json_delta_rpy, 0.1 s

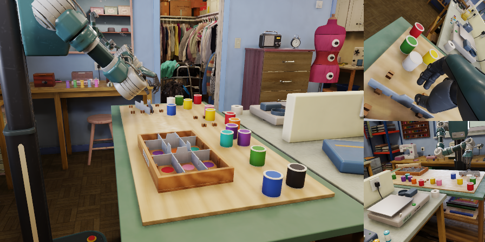R 477 160 107, 12 -2 -99, 98 -13 12, 15, tips 15 32 125, 24 62 125, 6 62 125, -10 40 66, -22 39 60. Base. Camera 44 -1166 369, 40 87 -29, 91 -41 1

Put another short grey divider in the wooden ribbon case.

{"arm": {"position": {"x": 0.0, "y": 0.4, "z": -1.0}}}
